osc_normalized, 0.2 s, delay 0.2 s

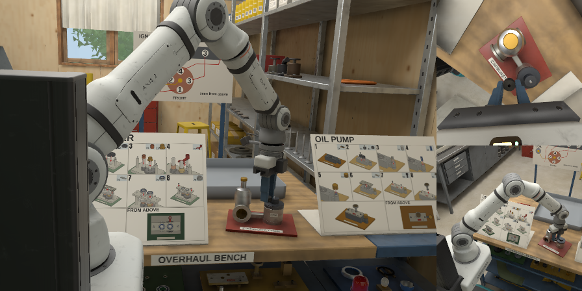R 414 -467 104, -1 1 -100, 73 -68 -1, 25. Base. Camera -598 -145 476, 96 -17 -22, -16 -99 5

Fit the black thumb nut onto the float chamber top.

[0.047, -0.044, 0.008, 0.000, 0.000, 0.000, 0.61, 0.000, 0.000, 0.000]
